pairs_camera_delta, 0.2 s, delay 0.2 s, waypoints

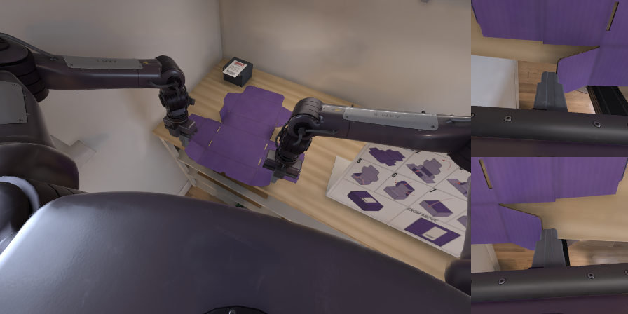R 140 80 617, -9 61 79, 93 34 -15, 0. L -204 -55 686, -6 62 79, 90 38 -23, 0. Base. Camera 630, 0 -47 -88

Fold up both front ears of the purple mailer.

R: position x=-33 y=-19 z=-7 rotation rx=+7.3 ry=-7.9 rz=+4.3 | L: position x=+33 y=+7 z=-19 rotation rx=-1.8 ry=+9.7 rz=-4.9 grip=+1 | base forward=+0 left=+0 turn_left=+0.0
